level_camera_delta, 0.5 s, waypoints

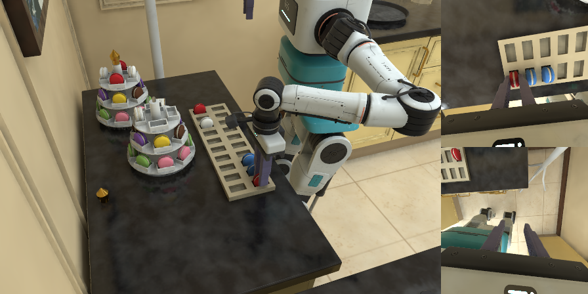R 98 458 1316, 0 100 0, -10 0 99, 50. L 105 672 678, 0 100 0, -31 0 95, 21. Base. Camera 707, 0 64 77, 100 1 0

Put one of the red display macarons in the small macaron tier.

R500500500 L473427509499500504494
